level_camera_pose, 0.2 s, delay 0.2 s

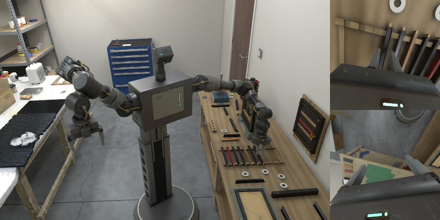R -354 644 842, 0 100 0, 86 0 50, 110. L 611 1161 1380, 0 98 -21, -100 0 -1, 26. Base. Camera 2001, -2 49 87, 100 5 0
R411661461500600500586500550110 L653790595500598479400500499026 B500500500

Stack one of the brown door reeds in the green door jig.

L653795596500598479400500499026
